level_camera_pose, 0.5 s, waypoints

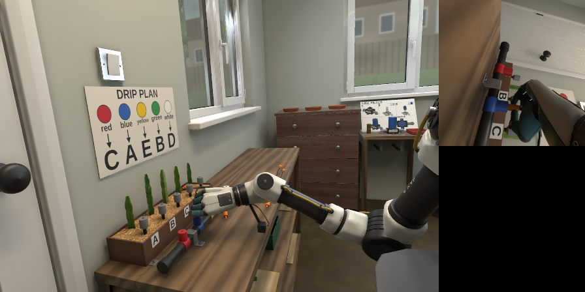R -106 337 744, -77 39 51, -61 -25 -75, 0, tips 10 37 105, 18 58 108, 6 45 63, -10 43 56, -22 42 51. Base. Camera 409, -1 18 98, 100 8 0
R474584436423539551439475425000t500500500i500500500m500500500r500500500l500500500 B500500500

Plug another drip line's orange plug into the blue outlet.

R473585436423538551439476425015t505490502i499512499m500498508r500498506l500498504
